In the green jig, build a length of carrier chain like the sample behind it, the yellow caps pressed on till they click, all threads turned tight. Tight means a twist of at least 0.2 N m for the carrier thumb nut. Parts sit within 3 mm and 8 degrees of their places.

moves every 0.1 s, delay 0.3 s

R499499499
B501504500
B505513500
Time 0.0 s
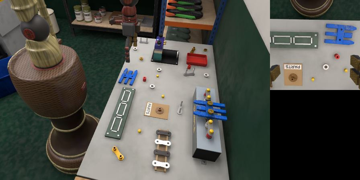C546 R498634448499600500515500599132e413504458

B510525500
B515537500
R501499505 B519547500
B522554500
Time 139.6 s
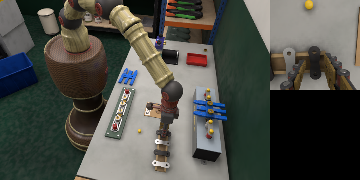C546 R539694373500600500518500598039e477568439

R499498501500500500461
hold
hold
hold
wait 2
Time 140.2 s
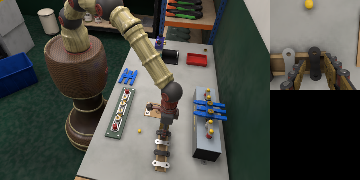C546 R539695373500600500518500598039e478569439

hold
hold
hold
hold
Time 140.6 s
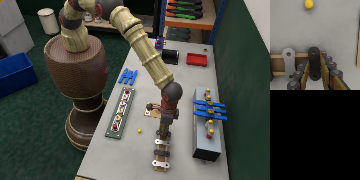C546 R539695373500600500518500598022e478569439

hold
hold
R499489502500499500500
R497479503500497500500
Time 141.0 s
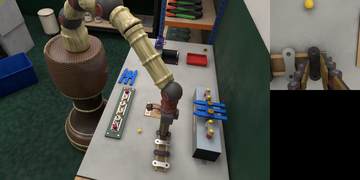C546 R539695373500600500518500598021e478569439

R489472506499492499500
R480473511500487500500
R476477513500483500500
R475482514501481501500
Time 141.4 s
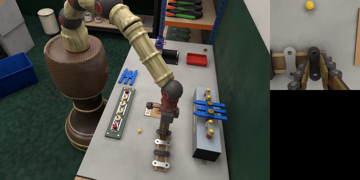C546 R539691374500600500517500599021e477566440

R475487513500481501500
R475488513500481501500
R474489515500481500500
R475490514500481500500
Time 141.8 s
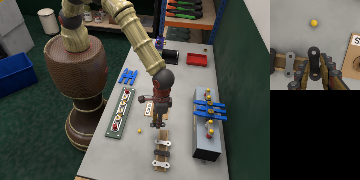C546 R529682379500600500493500600021e470555444

R474492514501481501500
R474494514501481501500
R474496514500481500500
R475496514500481500500
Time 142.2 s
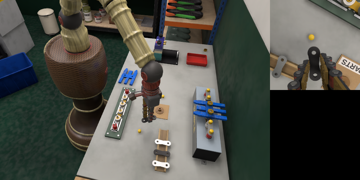C546 R519678384501600500465501594021e463546449

R475495514500481501500
R474495514500480501500
R474495514500480500500
R475495514500481500500
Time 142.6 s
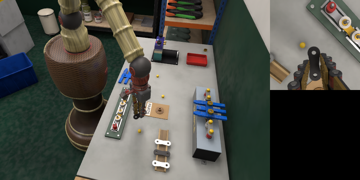C546 R508677389501600500440500580021e457540453

R475496514500481501500
R475496514500481501500
R475496514500481500500
R475496514500482500500
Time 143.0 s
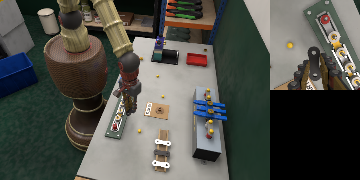C546 R498675395501600500420501559021e451534457

R479496511500485500500
R486496508500489501500
R493498505
hold
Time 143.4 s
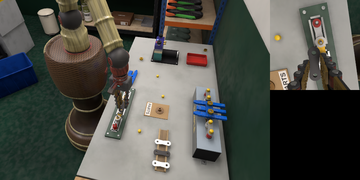C546 R487675401501600500406501535021e445530461

hold
hold
R497500496500499499500
R495503490500498499500
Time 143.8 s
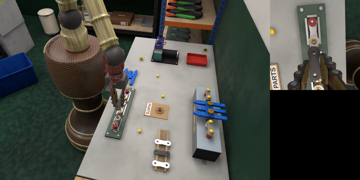C546 R483674402500600500403500525021e443529462

R495508490
R497510493
R498511498
R499510500
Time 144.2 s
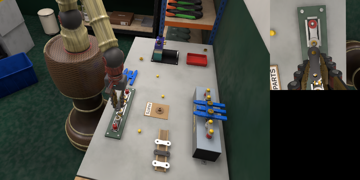C546 R483675400500600500403500524021e443530460

R499513501
R500517501
R500516501
R499511501
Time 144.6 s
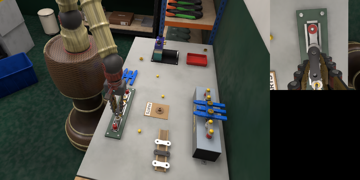C546 R482680398500600500403500524021e444533457

R499504501
hold
hold
R499498501500500500513
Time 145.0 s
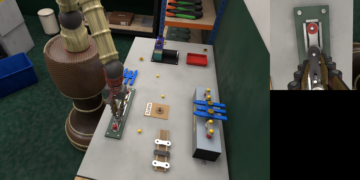C546 R482687398500600500403500524021e446536454

hold
hold
hold
hold
hold
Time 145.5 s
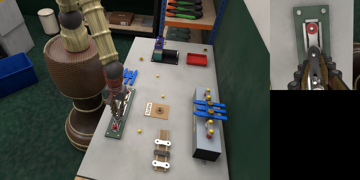C546 R482688398500600500403500524021e446537454

hold
hold
R499489502
R499480501500500500505
R500473497499502500500
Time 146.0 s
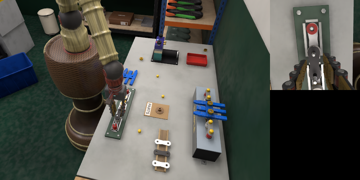C546 R482688398500600500403500524034e446537454

R500475493500505500500
R502484482500510500500
R502497473501516500500
R505503468501519500500
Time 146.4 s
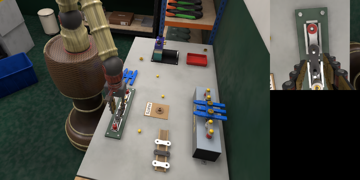C546 R482681398500600500403500525034e445533457

R508501467500519500500
R511498471499519500500
R514497473499519500500
R518497474499519500500
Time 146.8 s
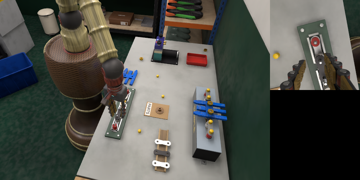C546 R484679387500600501410500544039e445536451

R520498474499519500500
R522498476499519500500
R524499478499519499500
R525498480499519499500
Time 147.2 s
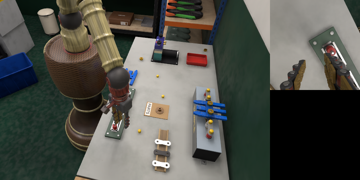C546 R490679374500600501426499568039e449542444

R526498481500519499500
R527498482500519499500
R528499484499519500500
R529500486499519500500
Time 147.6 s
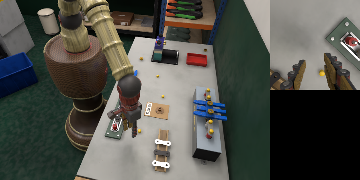C546 R500679364500600500449500586039e455550438

R530502487499520499500
R530504487500520499500
R530506488500519499500
R530508489499519500500
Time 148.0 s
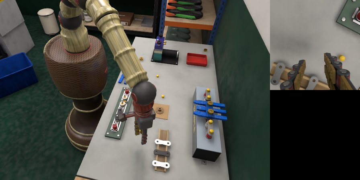C546 R513679357499600500475499597039e462559433

R529507489499518500500
R523505492499514499500
R514503495499509499500
R505500499
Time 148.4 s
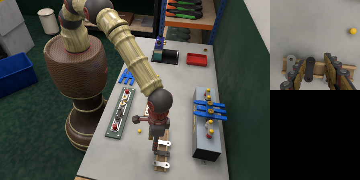C546 R526682351499600501504499600039e470571429

R501497501500501499500
R499497501
hold
hold
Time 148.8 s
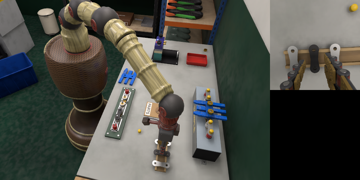C546 R534685348499600500519500598039e474579427

hold
R500504501
R500510501
R500517501500499500500
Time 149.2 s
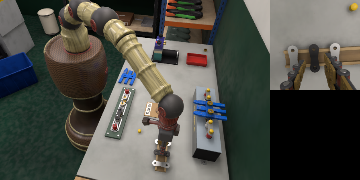C546 R534685348500600500519500598039e473579427

R500518500
R500515500
R499509501
R499503502
